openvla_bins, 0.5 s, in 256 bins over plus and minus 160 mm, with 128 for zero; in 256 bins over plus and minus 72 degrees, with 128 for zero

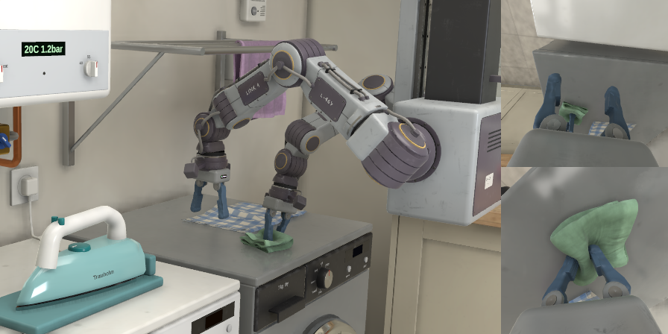R 53 164 1968, -23 97 2, -73 -16 -67, 11. L -87 90 1772, -4 98 18, -75 -15 64, 66. Base. Camera 1383, 4 -98 -18

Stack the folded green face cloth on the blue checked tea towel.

129 103 129 122 133 137 19 128 128 128 128 128 128 233 128 128 128
